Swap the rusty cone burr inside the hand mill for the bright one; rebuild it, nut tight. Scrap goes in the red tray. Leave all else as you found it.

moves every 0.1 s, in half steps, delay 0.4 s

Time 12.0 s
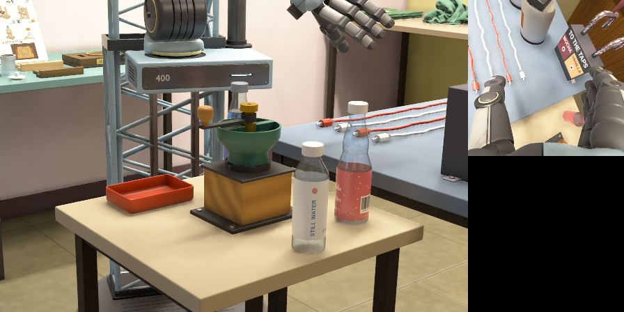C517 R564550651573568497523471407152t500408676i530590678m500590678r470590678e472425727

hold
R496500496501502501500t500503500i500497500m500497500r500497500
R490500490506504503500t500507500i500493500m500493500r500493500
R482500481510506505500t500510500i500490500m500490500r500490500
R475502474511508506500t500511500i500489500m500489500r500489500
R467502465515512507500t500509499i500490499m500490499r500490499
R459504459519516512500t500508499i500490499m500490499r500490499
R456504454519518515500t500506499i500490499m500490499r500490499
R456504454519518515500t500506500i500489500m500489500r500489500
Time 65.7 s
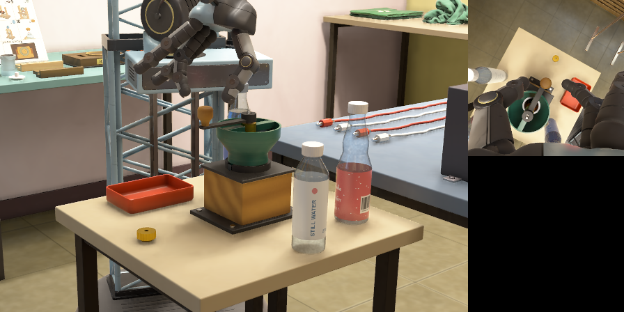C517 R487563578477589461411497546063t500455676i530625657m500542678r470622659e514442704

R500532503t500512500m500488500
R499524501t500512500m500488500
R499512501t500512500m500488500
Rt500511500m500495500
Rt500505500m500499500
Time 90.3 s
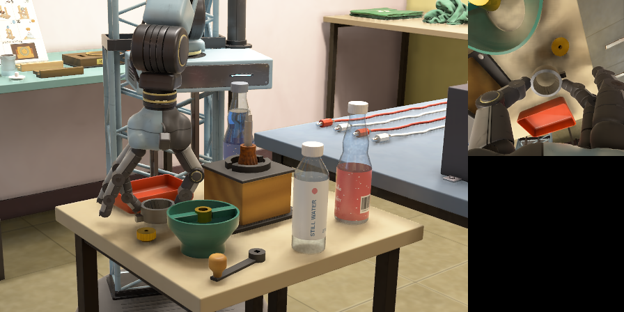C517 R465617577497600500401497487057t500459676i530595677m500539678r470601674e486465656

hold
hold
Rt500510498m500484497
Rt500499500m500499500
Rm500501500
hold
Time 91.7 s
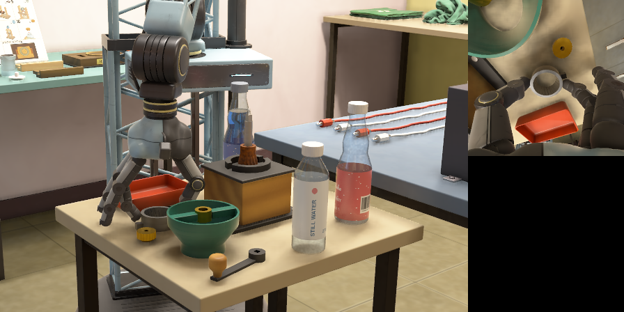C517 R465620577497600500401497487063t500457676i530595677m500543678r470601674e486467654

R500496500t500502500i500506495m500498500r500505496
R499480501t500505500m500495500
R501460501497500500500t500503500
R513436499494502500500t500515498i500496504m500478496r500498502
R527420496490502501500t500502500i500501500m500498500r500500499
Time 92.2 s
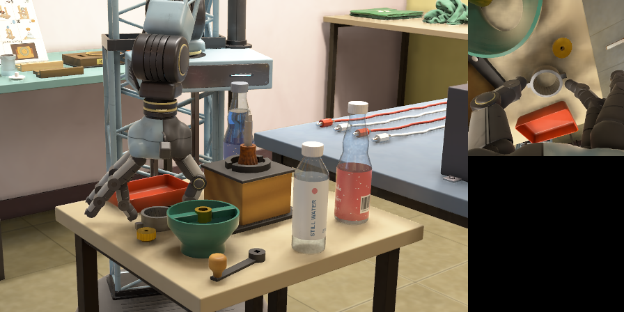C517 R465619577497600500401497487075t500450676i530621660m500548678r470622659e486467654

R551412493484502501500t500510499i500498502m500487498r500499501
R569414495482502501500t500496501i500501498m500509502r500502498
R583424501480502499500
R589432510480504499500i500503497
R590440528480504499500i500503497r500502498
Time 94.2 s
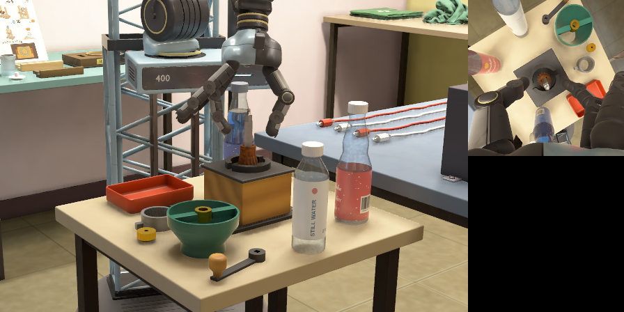C517 R506583594497593464400494494064t500455676i530624657m500543678r470623659e500438700

R500528500t500507500m500493500
R500538500t500510500m500490500
R500538500499500499500t500512500m500488500
R499532501t500512500m500488500
R499522501t500512500m500488500
R499510501t500512500m500489500
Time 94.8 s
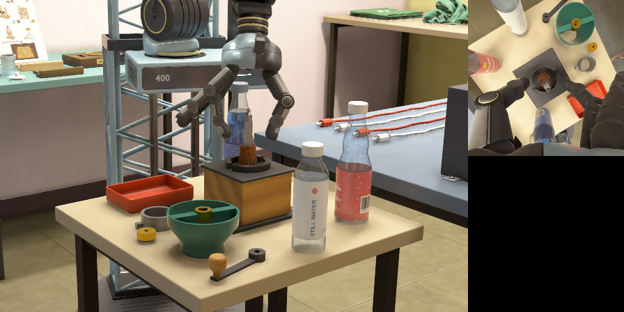C517 R506586594497593465400494494060t500457676i530625657m500540678r470622659e501439699

Rt500508498i500499501m500488496r500501499
R500500500t500518493i500496504m500472488r500498501
Rt500529486i500492507m500457475r500495504
Rt500532484i500491508m500453472r500493506
Rt500532484i500492507m500452472r500494504
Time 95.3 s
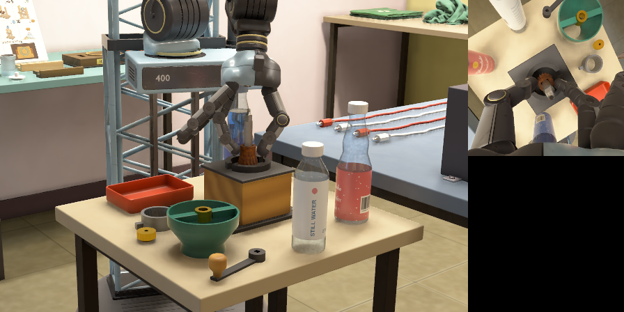C517 R506593594497593464400495494027t500473676i530625657m500524678r470622659e502442694

Ri500491506r500495503
Ri500493505r500496503
Rr500492505
hold
Ri500502499r500497502
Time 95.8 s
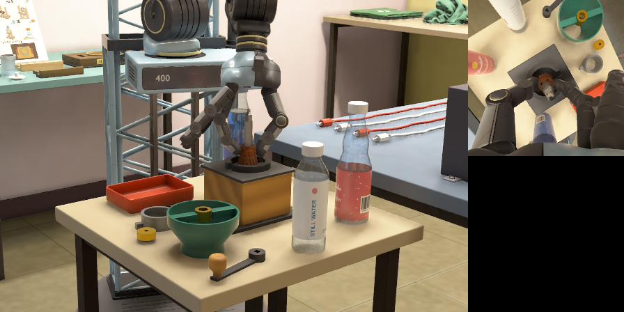C517 R506594594497593464400495494022t500476675i530616665m500521677r470613667e502442694

Rr500498501
hold
hold
Rr500498501
R501496501
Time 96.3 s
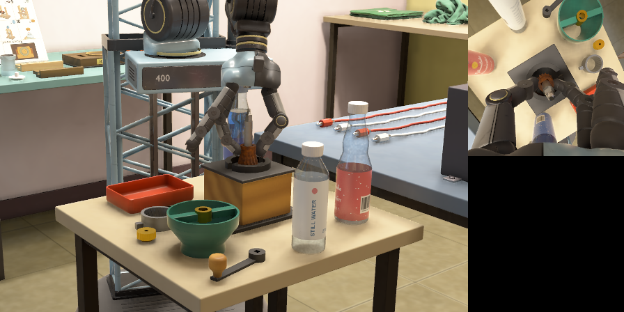C517 R506593594497593464400495494022t500476675i530606671m500521677r470604672e503442694

hold
Rr500498501
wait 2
R499476501
R499458501r500498501
R499442501
R500436500
R501428501
R500428503
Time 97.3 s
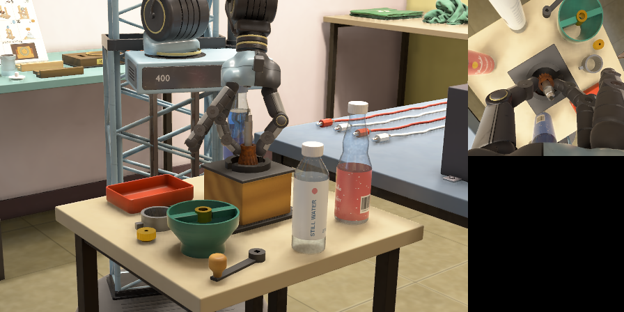C517 R506592594497593464400495494022t500476675i530608670m500521677r470601674e502441695

R501432501
R500436500
R500434500
R497436503
R484458507
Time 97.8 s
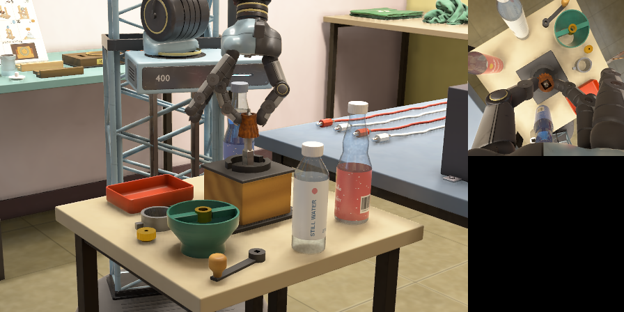C517 R506577594497593464400495494022t500476675i530608670m500521677r470599675e498436705

R467478512
R444502520501500501500
R424522528500500503500
R413544530
R413558533
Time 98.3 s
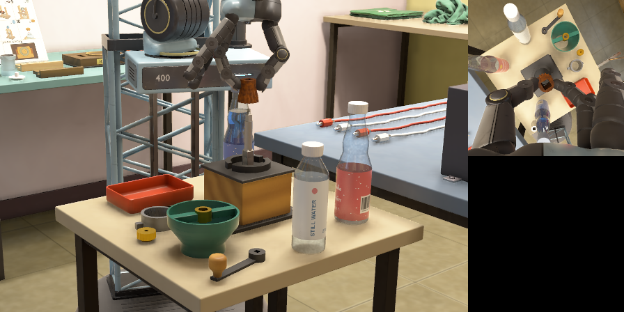C517 R505562594498593464400495494022t500476675i530608670m500521677r470599675e493431713

R416566530
R421570530501502501500
R431566526500502503500
R443562521
R451558518
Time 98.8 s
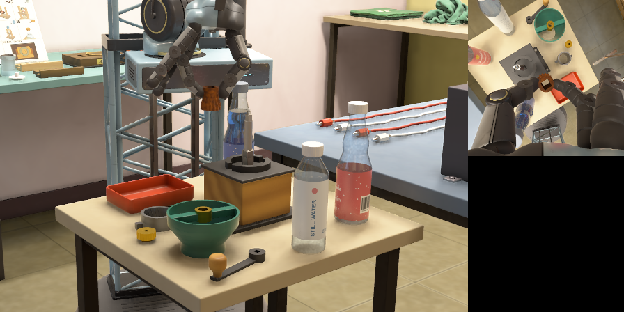C517 R486569601497593464400494494022t500476675i530608670m500521677r470599675e485429713

R457556516
R464554515
R469554513
R470558512
R473562509
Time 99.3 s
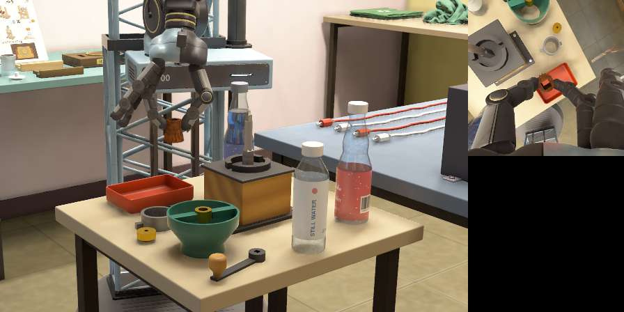C517 R469586607495593464400493495022t500476675i530608670m500521677r470599675e480432704

R479564509
R486564508
R490558504499502501500
R496542501
R501526501500500500500
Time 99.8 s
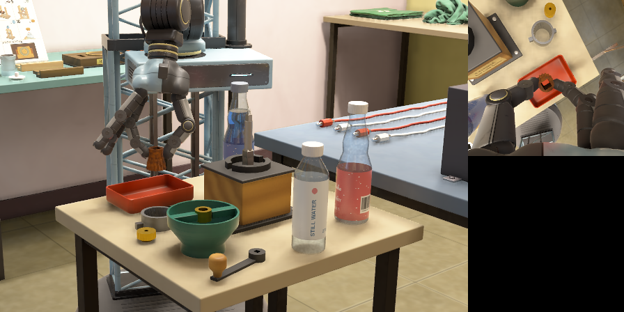C517 R460602611495593464400492495022t500476675i530608670m500521677r470599675e471436690

R499514501
R500510500
hold
hold
hold
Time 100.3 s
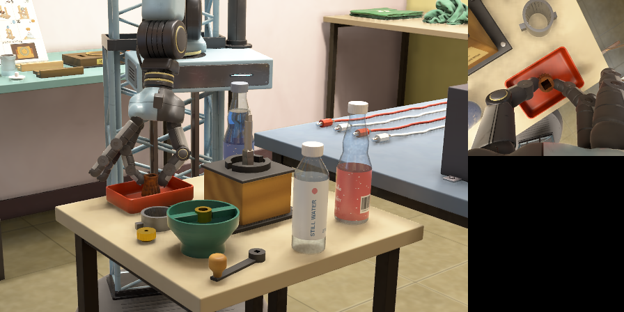C517 R458615612494593464400491496022t500476675i530608670m500521677r470599675e466443678

hold
hold
hold
R500500500
hold
hold
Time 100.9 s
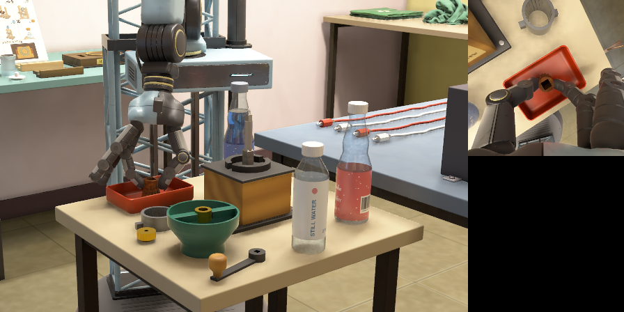C517 R458617612494593464400492496021t500477675i530608670m500521677r470599675e465444677

hold
R500502500
R500508500
R500500500
hold
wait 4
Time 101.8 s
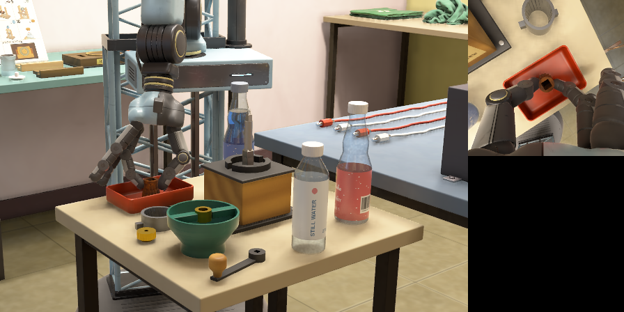C517 R458617612494593464400492496021t500477674i530608670m500522677r470599675e465444676

Rt500529487m500454473r500499500
Rt500514495m500476490
R500498500t500499500m500499500r500501500
Rm500500501r500501500
Rm500501500
Rt500500499
Rt500499499m500500499
Rt500495500i500502499m500505499r500503498
Rt500492501i500509493m500508500r500513492
Rt500492501i500512491r500515491
Rt500496501i500510492m500504500r500515490
Ri500507494r500512491
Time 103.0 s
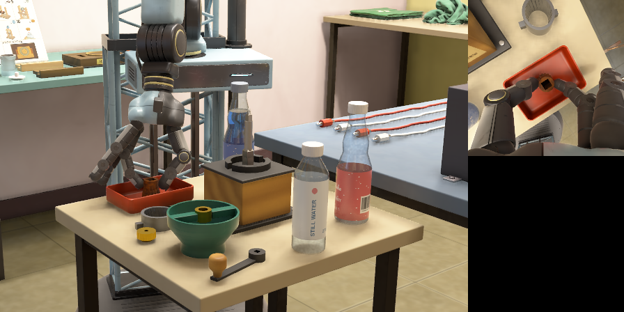C517 R458617611494593464400492496028t500474674i530608670m500524678r470599675e465444677

Ri500505496r500506495
Ri500505496r500506495
Rm500500501r500505496
Ri500505496
Ri500504496r500505496e490500501
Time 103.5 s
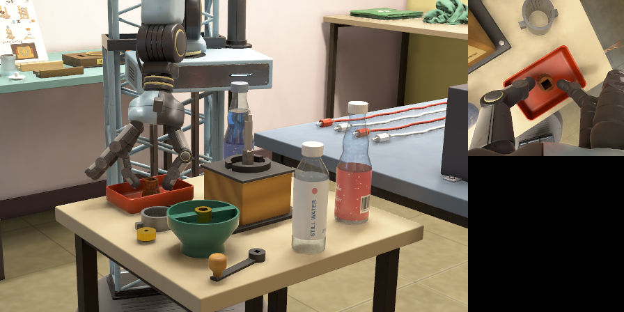C517 R458617611494593464400492496041t500467675i530616664m500532678r470616664e465444677

Rm500499500r500504496
Ri500504496e487500501
R500498500i500503497r500504497
Rr500503497e486498500
Rr500504496
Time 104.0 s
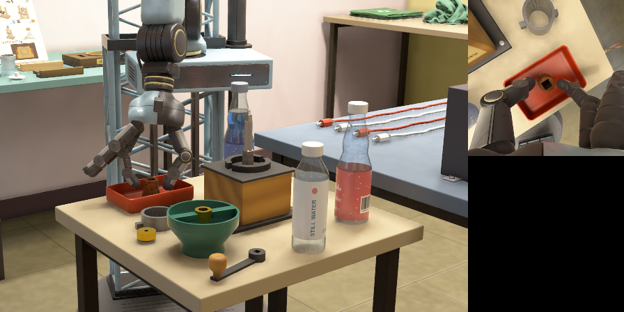C517 R458617611494593464400492496042t500467675i530621660m500532678r470622660e464444677

Ri500503497r500502498e487500498
Rr500501499e486502500
R500500500i500503497
Ri500503497e486500500
Ri500503497
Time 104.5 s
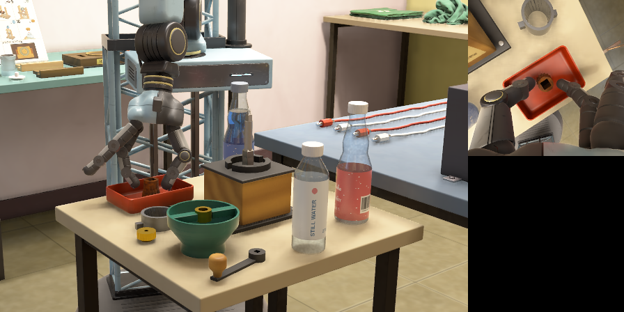C517 R458616611494593464400492496041t500467675i530620661m500531678r470624657e462444677

Ri500506494e482500501
hold
Re482502501
Re479500501
Re477502499
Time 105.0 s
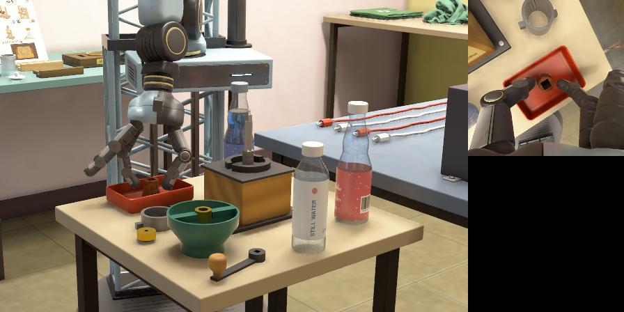C517 R458617611494593464400492496041t500467675i530617663m500531678r470625657e459444677

Re480502499
Re479502501
Re477502499
R500498500e476502501
Re476502501
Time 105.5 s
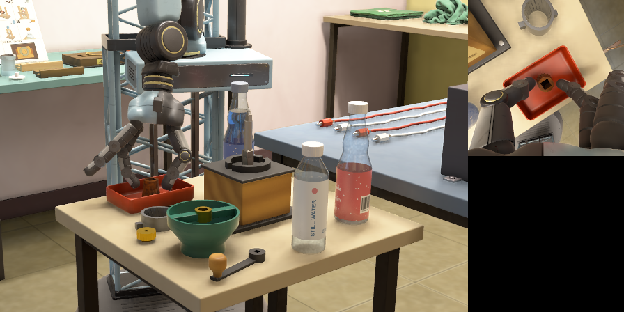C517 R458617612494593464400492496041t500467675i530619662m500531678r470625657e454444677

Re475504499
Re472504499
Re470506501
Re470506501
Re470506501
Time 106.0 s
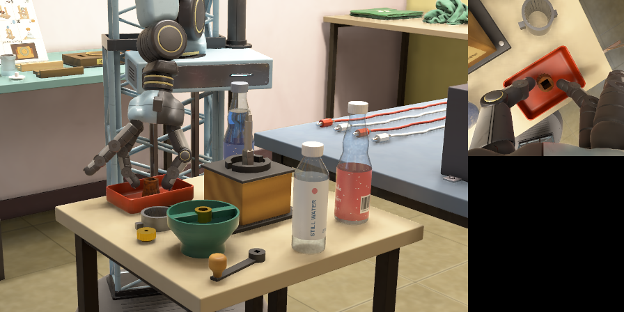C517 R458616612494593464400492496041t500467675i530619662m500531678r470625657e449445677

Re467506501
Re467508501
Re466508502
R501498499e465508500
Re463510499
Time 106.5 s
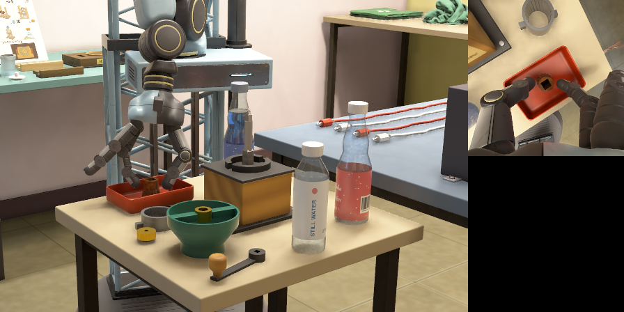C517 R458617612494593464400492496041t500467675i530619662m500531678r470625657e441446677

Re462510500
Re462512500
Re460514502
R499500499e459514500
Re459516500
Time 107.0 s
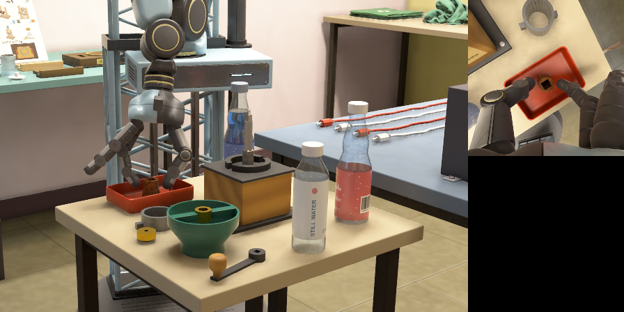C517 R458616612493593464400491496041t500467675i530619662m500531678r470625657e433448677

Re458516502
Re456518503
R500498500e455520502
Re455520502
Re455522502
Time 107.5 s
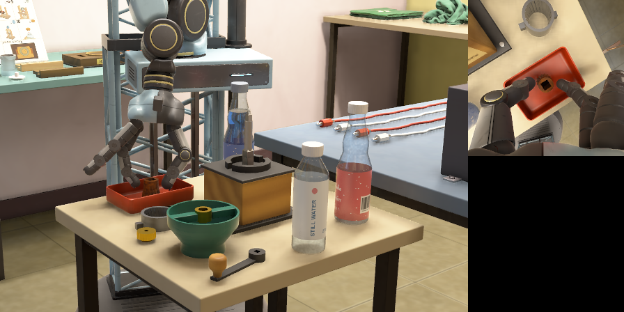C517 R458617611494593465400491496041t500467675i530619662m500531678r470625657e423451677

R500500500499500499500e453526500
Re452526502
R497500500e452530502
Re452532502
Re452534502
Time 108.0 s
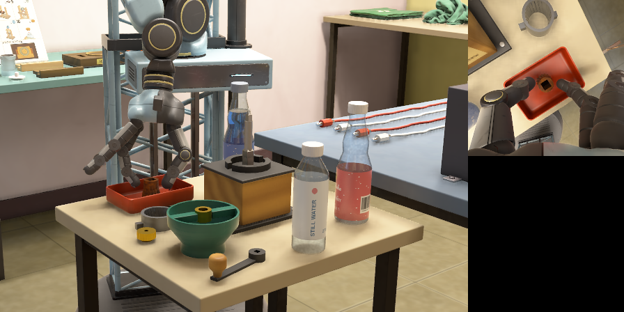C517 R458617612494593465400491495041t500467675i530619662m500531678r470625657e412457677

R500498500e455536502
Re455538502
Re453540500
R499500499e455542502
Re455544502
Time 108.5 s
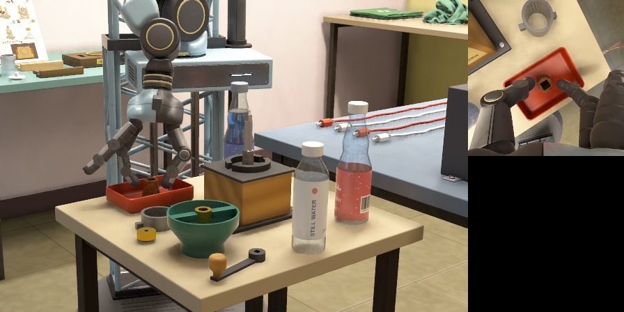C517 R458617612494593464400492495041t500467675i530619662m500531678r470625657e399464678

Re455548502
R500500500499502501500e455550499
R499500499e453552500
Re456552500
Re457552504
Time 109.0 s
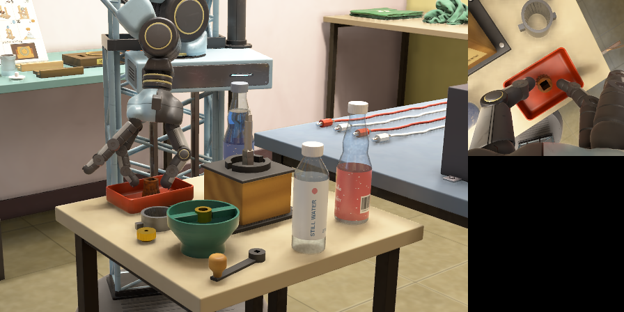C517 R458616612494593465400492495041t500467675i530619662m500531678r470625657e387474678

R500494500t500497501m500503500e464542506
R499476501t500494501m500506500e483508516
R500454503t500490500m500509500e509458527
R504430504500504500500t500490500m500510500e523428539
R504412507501508499500e523426547
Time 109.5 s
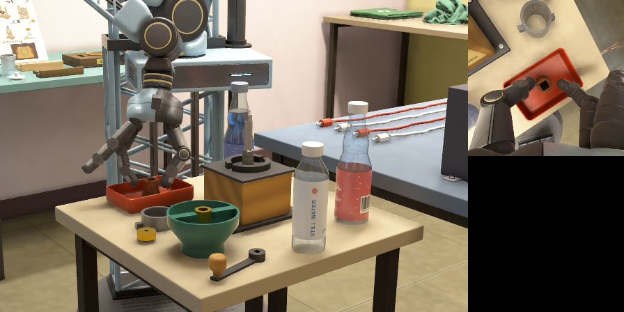C517 R458616611493593464400491496041t500467675i530619662m500531678r470625657e377487678

R507402513504514499500e527426549
R512396522507520502500e536424546
R520398533507522504500e546426542
R524400540507522507500t500499500e548428540
R528408550508522509500
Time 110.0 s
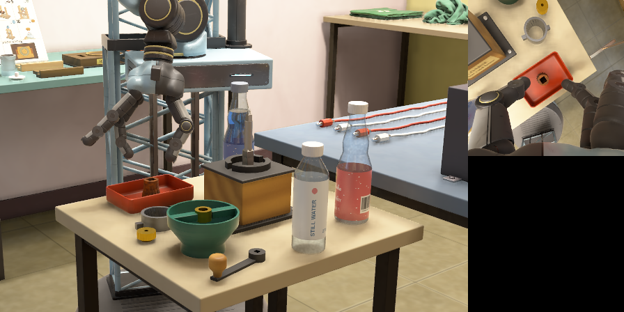C517 R458600613492593465400492500062t500456676i530619662m500542678r470625657e378478686

R537414556508522509500
R544422563507522507500
R549430569505522506500
R557442572505522506500
R564454574504522504500
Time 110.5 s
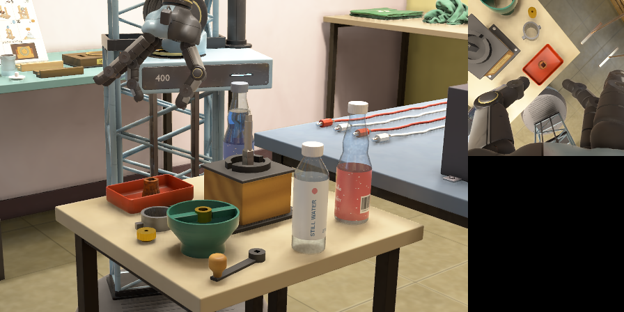C517 R464574623481594472403486519064t500455676i530619662m500543678r470625657e389458698

R574470573503522503500
R582484572500522500500e564474486
R587502566500522497500
R585520557499522496500
R575536547497520494500
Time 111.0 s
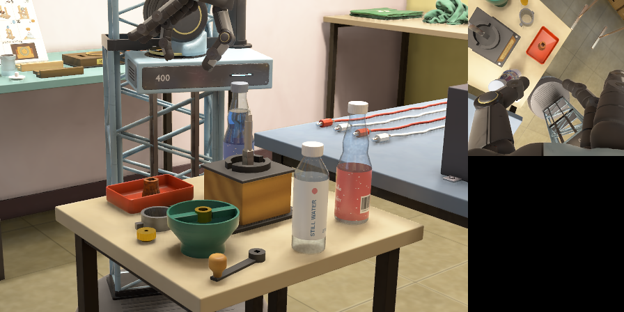C517 R478559641472594479409481538065t500455676i530619662m500543678r470625657e405444706

R565546537497518494500
R552552528499516493500
R542560521497514491500
R534564515496514490500e531518443
R527572511496514490500e516534421
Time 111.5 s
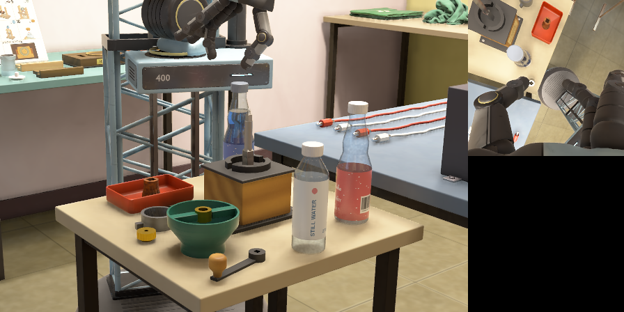C517 R499562656470594482418484555065t500455676i530619662m500543678r470625657e426436703

R518586508496512490500e523536420
R513596507496508490500
R507594504496504493500
R501586501497502494500
R500576500499500496500e535532447
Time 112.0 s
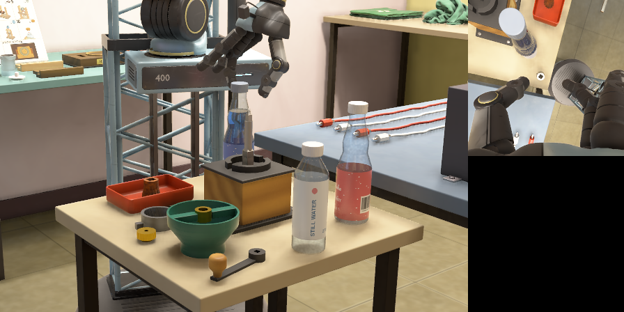C517 R508579660474595483426491566065t500455676i530619662m500543678r470625657e439437692

R500562503e532528456
R500546500
R500528500
R500512500
R500502500
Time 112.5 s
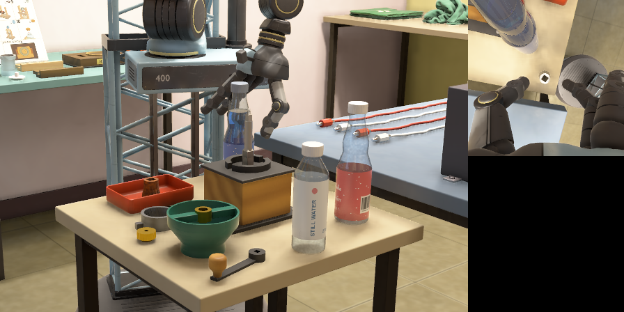C517 R509602661477596481427496569065t500455676i530619662m500543678r470625657e449447674

hold
hold
hold
hold
hold
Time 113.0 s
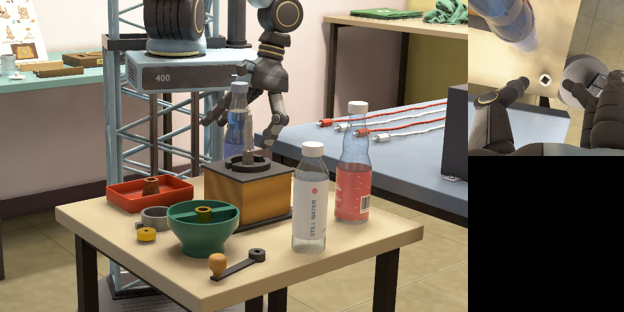C517 R509607661478596481427497569065t500455676i530619662m500543678r470625657e453450668

R500514500t500503500m500497500
R500528500t500507500m500493500
R500538500500502500500t500510500m500490500
R501538501t500512500m500488500
R500532503t500512500m500488500
R500522500500502500500t500512500m500488500
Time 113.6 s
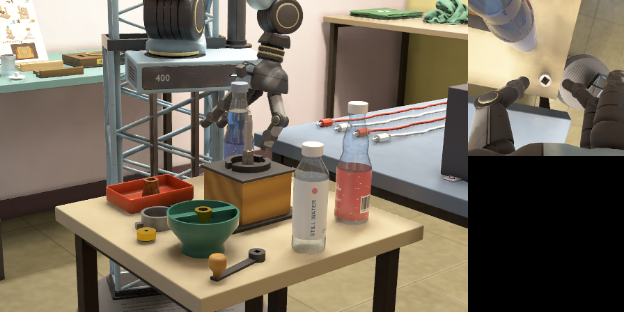C517 R509609661478596481427497569063t500456676i530619662m500542678r470625657e453451667

R500510500t500512500m500489500
R500504500t500505499i500505496m500492498r500498502
Rt500501500i500506495m500499500r500501500
Rt500506498i500504496m500489496r500498502
Rt500514495i500499501m500479492r500494505
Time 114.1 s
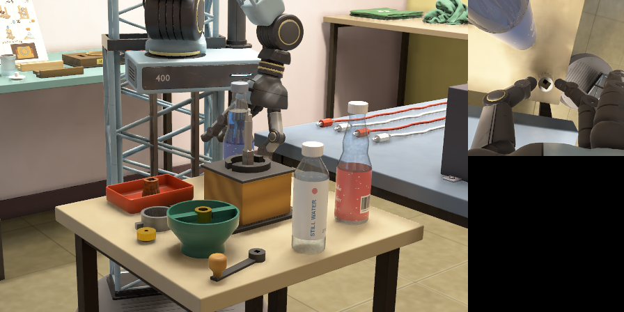C517 R509617661477596482428496570031t500471676i530619662m500526678r470625657e457458660

Rt500520492i500493506m500470487r500491508
Ri500492506r500491507
Ri500492506r500494505
Ri500492506r500494504
Ri500492505r500495503
